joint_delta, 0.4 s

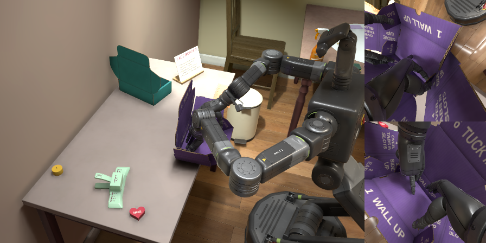R joints 97 -2 -87 88 54 -67 56, 487 200 874, 7 5 -100, 76 64 8, 96, tips 17 -11 123, 21 106 124, 4 105 126, -13 107 121, -30 109 99. L joints 93 71 -84 110 82 -72 -55, 489 361 839, 32 50 -81, -11 86 49, 53, tips 19 -37 124, 20 -51 123, 0 -158 96, -13 -107 121, -28 -104 102. Torso joints 187. Base. Camera -33 1242 1861, 41 -65 -64, -84 -54 2

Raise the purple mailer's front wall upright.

R560579521712397348732499t499499500i500500500m500501499r500500500l502497502 L494485485497469484516486t498486495i500511495m513509510r500500500l500500500 B500500500
